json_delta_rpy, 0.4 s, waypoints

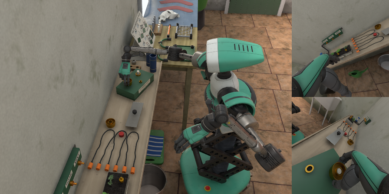R 586 -359 93, 2 -1 -100, 22 98 -1, 52, tips 15 8 124, 25 75 125, 6 75 125, -10 43 56, -22 42 51. L 350 429 334, 0 0 -100, -100 1 0, 96, tips 15 12 123, 21 -106 124, 4 -106 125, -13 -107 122, -28 -104 102. Base. Camera 607 1194 1316, -7 -75 -66, -99 11 -2

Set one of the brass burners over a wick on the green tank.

{"right": {"position": {"x": 2.5, "y": -1.7, "z": -1.5}, "rotation": {"roll": 0.5, "pitch": -0.3, "yaw": -49.4}, "grip": 0.39, "thumb": {"thumb_x": 1.4, "thumb_y": 23.8, "thumb_z": -2.9}, "index": {"index_x": -1.7, "index_y": -11.1, "index_z": -1.9}, "middle": {"middle_x": -0.2, "middle_y": -12.2, "middle_z": -3.2}, "ring": {"ring_x": -0.2, "ring_y": 0.3, "ring_z": -0.2}, "little": {"little_x": 0.7, "little_y": -0.8, "little_z": 0.6}}, "left": {"position": {"x": 0.2, "y": -0.6, "z": 0.2}, "rotation": {"roll": 0.1, "pitch": 0.0, "yaw": 0.0}}, "base": {"forward": 0.0, "left": -0.2, "turn_left": 0.0}}
